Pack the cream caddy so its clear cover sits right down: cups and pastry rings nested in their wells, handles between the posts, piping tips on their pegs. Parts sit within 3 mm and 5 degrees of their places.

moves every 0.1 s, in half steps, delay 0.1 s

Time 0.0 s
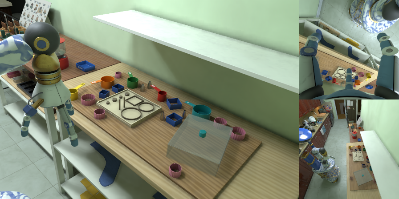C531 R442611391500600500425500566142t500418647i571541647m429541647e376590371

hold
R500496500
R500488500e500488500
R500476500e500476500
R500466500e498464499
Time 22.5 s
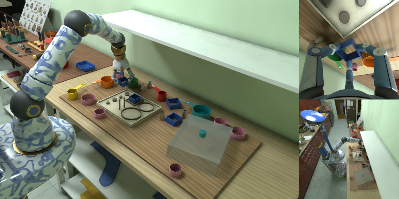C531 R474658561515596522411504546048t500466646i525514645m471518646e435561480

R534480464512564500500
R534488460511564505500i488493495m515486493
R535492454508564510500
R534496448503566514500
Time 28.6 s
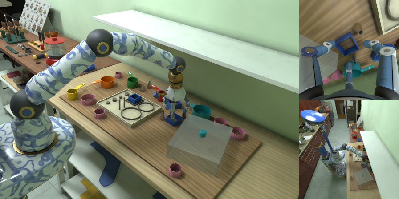C531 R540663496510599509527488596079t500453647i541524646m459524646e462574463

hold
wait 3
R498504499498500503500
R497512498495500504500
R498524499493500507500
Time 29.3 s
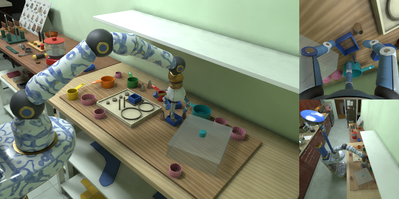C531 R539664496509599508527489596079t500453647i541524646m459524646e462575463

R498530499495500509500
R502528501497498505500
R500520500
R500510500
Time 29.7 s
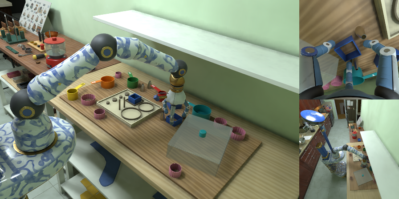C531 R539670495505600505527494596079t500453647i541524646m459524646e465579465

hold
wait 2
Rt500503500i498499500m502499500
Rt500508500i493496500m507496500
Rt500512500i490494500m510494500
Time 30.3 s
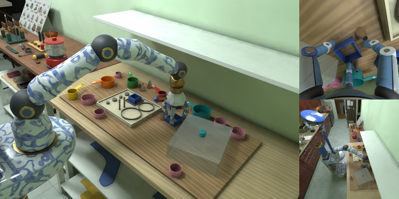C531 R539670495505600505527494596077t500454647i541523646m460523646e465579465

Rt500512500i490494500m510494500
Rt500502500i498499500m502499500
Rt500505498i494496498m508494498
Rt500511496i487493496m515489495
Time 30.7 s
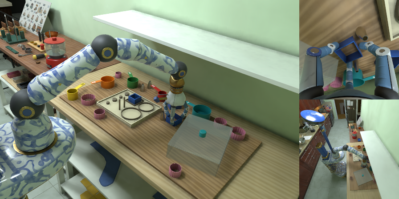C531 R539670495505600505527494596061t500462647i532518646m466521647e465579465

Rt500515495i484491494m518487493
R500498500i487493496m517487494
R500488500
R498476499i489494496m516486494
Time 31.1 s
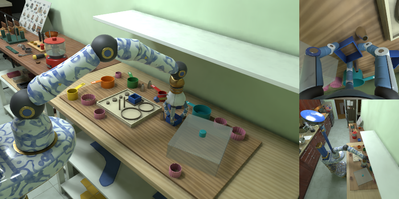C531 R539670495505600505527494596055t500463646i528516645m468520646e465579465

R497458493508500495500
R495444490512498491500
R485440493512496491500
R470446507509492494500
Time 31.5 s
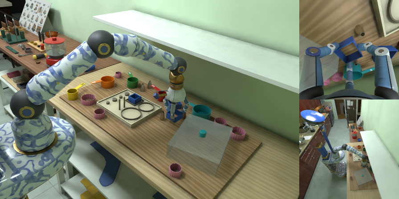C531 R538659494510599512525486596055t500463646i528516645m468520646e460571460

R452456525505492496500
R435466540501494498500m516485494
R423480556
R418488565496498502500
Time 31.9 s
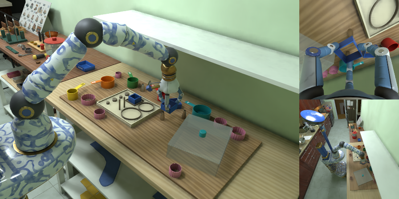C531 R526652502511598514520484597055t500463646i528516645m468520646e450562461

R417494566495498504500
R417500566495500504500
R419504567494500506500m515485494
R418506569494500506500
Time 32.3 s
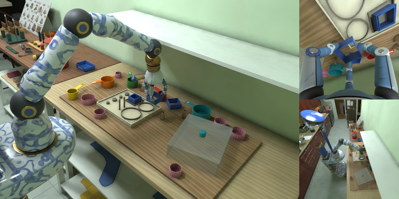C531 R508652516509599510520488597055t500463646i527516645m467520646e442558466

R421510567494500506500
R427512561494500506500
R442512549
R458514538497500505500
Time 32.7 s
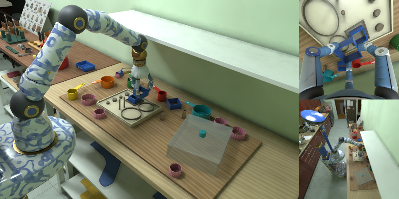C531 R495654527506600507521492597055t500462646i527516645m467519646e437558472

R475514522i490494497m515484494
R489516510
hold
R500502500
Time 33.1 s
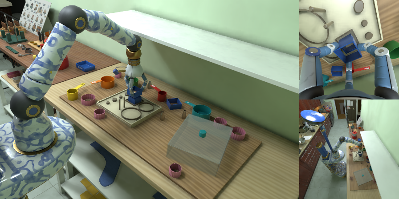C531 R490657531504600506521494598055t500462646i527516645m467518646e437559475

hold
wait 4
R502502501498500499500i492494497
hold
R503504502498498499500
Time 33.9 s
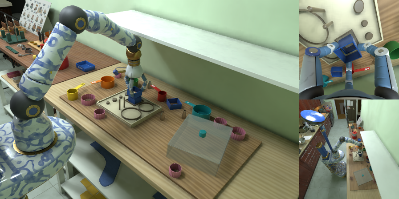C531 R490657531505600505521494598055t500462646i527515645m467518646e437560475

R503504502498498499500
R502506501
R500506500
R500508500
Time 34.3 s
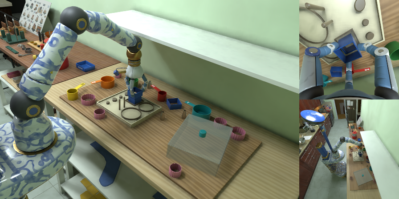C531 R491659532505600504520495598055t500462646i527515645m467518646e438560476

R500512500
R500518500
R499522502t500516496i493494498m516484493
R497524501
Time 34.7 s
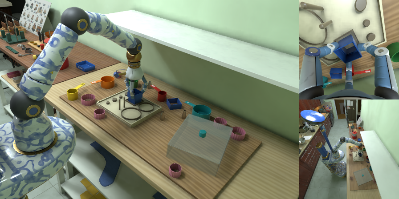C531 R491662532505600504520495598055t500462646i527515645m467518646e439561477

R498526499
R500520500
R500514500
hold
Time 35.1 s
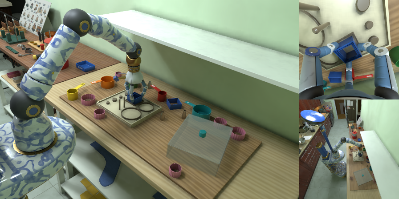C531 R491666532505600504520495598055t500462646i527515645m467518646e440563478

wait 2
R500500500t500508498i496497499m508492497
R500502500t500501500i499500500m501500500
Rt500499500i501500500m499500500
Rt500499500i502501500m499500500
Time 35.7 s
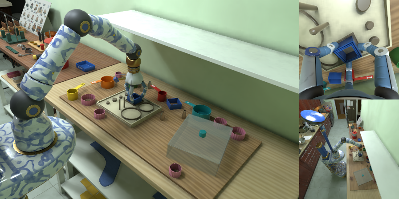C531 R490667532505600504520495598057t500461646i528515645m466519646e440563478

Rt500498500i502501500m498500500
R500498500t500497500i503501500m498501500
R500490500t500494500i509505501m495503500
R500478500i509506501
R499468502501500498500t500498500m498502500
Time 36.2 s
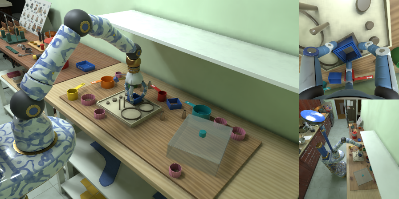C531 R490665532505600504520495598071t500454646i536520646m461522646e439562478

R499462506501498498500
R492466521505494496500
R485474540510490492500
R474480561513486489500
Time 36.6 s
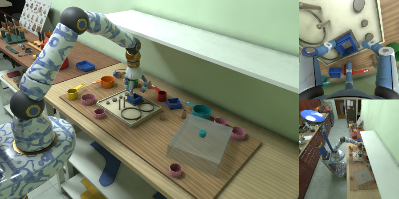C531 R489659535507599507517492598074t500454646i539522646m461523646e436560476

R466482578516482486500
R462486589518480483500
R459492594518480483500
R459498594515478483500
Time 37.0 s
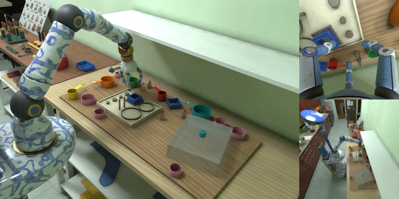C531 R483656552516597519503480598074t500454646i539522646m461523646e432559480

R460502595512478484500
R460506595509478485500
R460510595508480486500
R460514595505480489500
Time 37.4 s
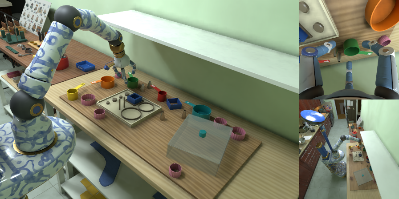C531 R473656575523592530483473595074t500454646i539522646m461523646e428564489

R460516595502482489500
R460518593499484490500
R461520586498486492500
R468518574499488494500
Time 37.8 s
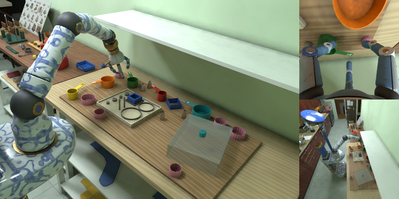C531 R465660594525591532470475592074t500454646i539522646m461523646e425574502

R475514560
R482510541501496498500
R489506526
hold
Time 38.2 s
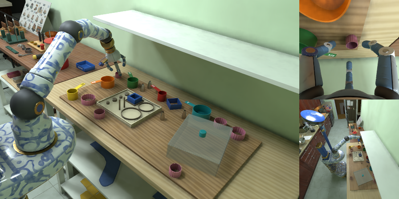C531 R461662603525591533467476591074t500454646i539522646m461523646e424582508

hold
hold
R500500500
hold
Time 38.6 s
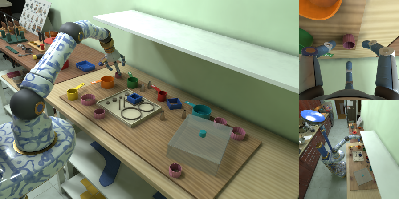C531 R461663604525591533467476591074t500454646i539522646m461523646e424583508

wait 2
R500504500499500502500t500505500i495497500m504497500
R502510501495500504500t500511500i490495500m509494500
R502518504488500509500t500502500i499499500m501499500
R504524505481500512500t500505499i493496499m507496499
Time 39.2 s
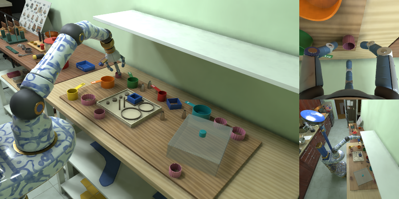C531 R461665604522594528468480593062t500461647i534519646m466519646e425587510

R504526505478500512500t500502500i498499500m502499500
R504524505482500510500t500504500i496498500m504498500
R503520502489500507500t500504501m503499501
R502516501t500505499i494496499m506497499
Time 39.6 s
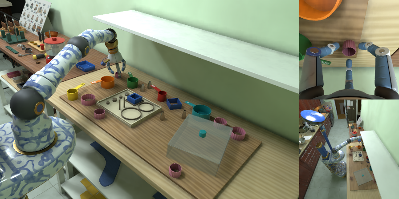C531 R462670605515597517469489594053t500466647i530517646m470517646e428603517

R500508500t500501500i499499500m501500500
Rt500501500m500500501
Rt500499501m499501501
R500500500
Rt500502500i498499501m503498500
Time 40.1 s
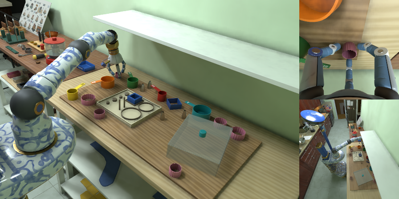C531 R462671605515597517469488594050t500466647i528516646m471517647e428604517

Rt500508500i493496501m507495500
Rt500513500i490494500m511494500
Rt500503499i497498499m503498499
Rt500505498i493496497m508496497
Rt500508496i489494495m511493495
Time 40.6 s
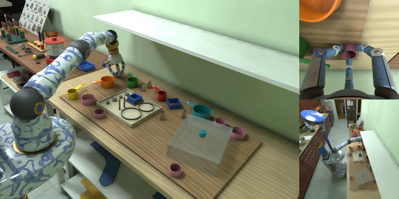C531 R462671605515597517469488594035t500474646i523513646m478513646e428604517

R500498500t500509497
R500490500i489494496
R499480497m509495496
R503478483504500493500
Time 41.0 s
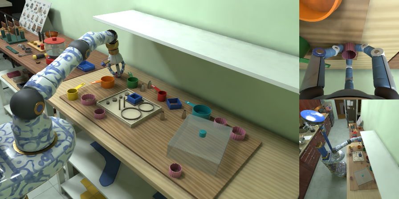C531 R462669605515597517469488594033t500475646i522512646m479512646e428603517

R508478465508500486500
R516468439510498483500
R525460421510498483500
R535458409509496485500
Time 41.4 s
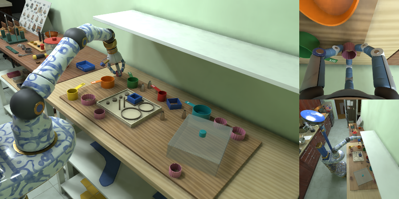C531 R464664597524594523467486593033t500475646i522512646m479512646e426579505

R540460405506496487500
R545464403502496492500
R550470404500496496500
R552478403499496497500
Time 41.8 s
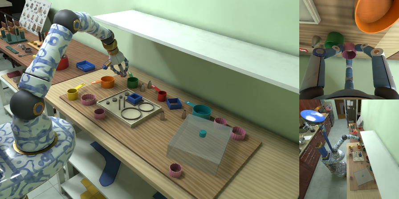C531 R475655575531590529462484591033t500475646i522512646m479512646e426563489

R554484404497496501500
R554490404496496502500
R556494405497496505500
R556498405495496509500
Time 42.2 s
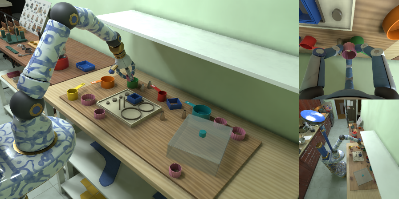C531 R486653555530591529459484590033t500475646i522512646m479512646e430556476

R556500405492494509500i490493495
R556506405491494511500
R556512405490494513500
R555520407490494513500
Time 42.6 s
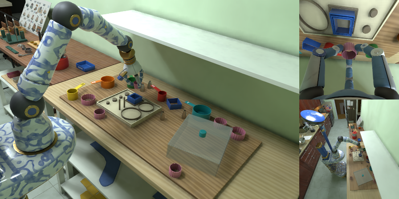C531 R496653537523594526457486589033t500475646i522512646m479512646e437555466

R551524414490494513500
R541530429491496511500e533514485
R530536448492498509500
R515532472
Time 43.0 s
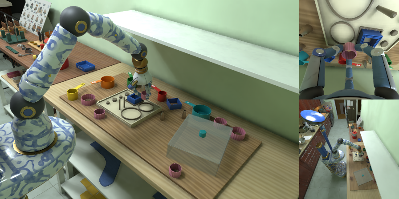C531 R506660520513597520455488588033t500475646i522512646m479512646e444558462

R506524487
R499512497
R500504500
Rm508494497
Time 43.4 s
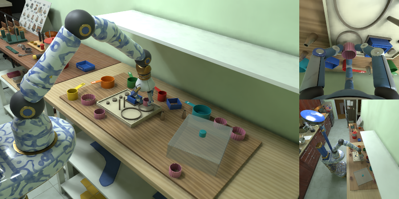C531 R506664518513597519455489589033t500475646i522512646m479512646e446559462

hold
hold
hold
hold
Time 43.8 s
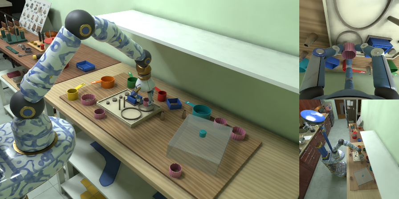C531 R507664518513597519455489589033t500475646i522512646m479511646e446559462

R498502499497500501500
R498502499494500501500
R498502499493500503500
R498502499496502502500
R498506499497502501500
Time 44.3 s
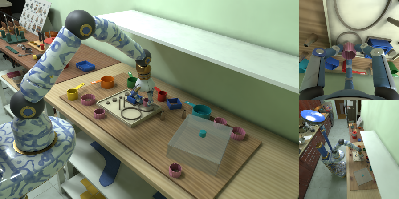C531 R506664518511598516455491589033t500475646i522512646m479511646e446560463

R500508500
R500510500
R500512500i491493496
R500512500
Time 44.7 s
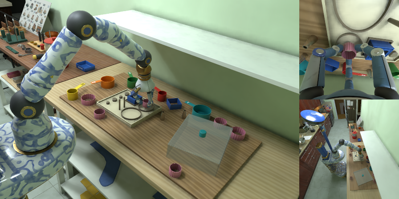C531 R506666517511598515456492589033t500475646i522512646m479511646e447561464

R500510500
R500506500
hold
hold
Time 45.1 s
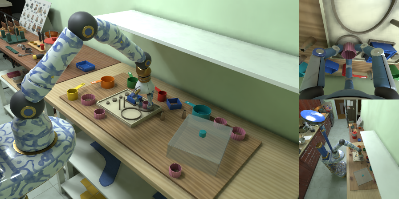C531 R506668518512598515456492589033t500475646i522512646m479511646e447561465

R500500500t500507497i493495497m507496497
R500502500t500502499i498498499m502499499
Rt500499500i501500500m499500500
Rt500499500i501501500m499501500
Rt500498500i501501500m498501500
R500498500t500498500i502501500m498501500
R500486500t500497500i503501500m497501500
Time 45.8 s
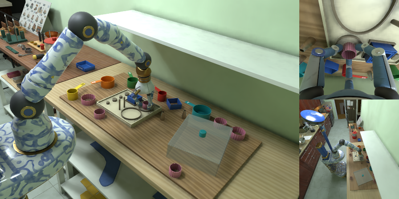C531 R506668518512598515456492589038t500472646i524513646m477513646e447561465

R500474500i502501500m497502500
R501464498i502502500
R506460494499498502500
R520466482496492502500m499501500
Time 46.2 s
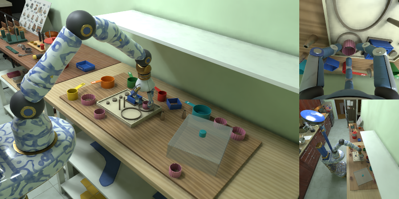C531 R506662517512598515456492589044t500470646i526514646m474514646e445559463

R539476467491486504500
R557488448488482504500
R568496439486478503500
R568506439489480503500
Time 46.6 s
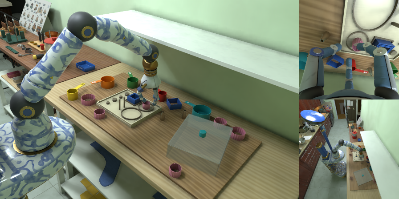C531 R517658507507599508445497583045t500470646i527515646m473515646e451563460

R556512450492486502500
R540514466494492501500
R524510480
R511506490
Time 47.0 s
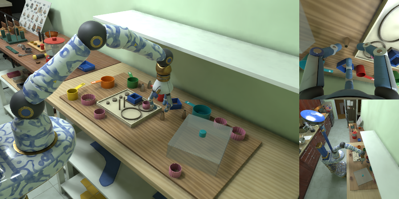C531 R526660500505600504439500579045t500470646i527515646m473515646e457568459

hold
hold
hold
hold
hold
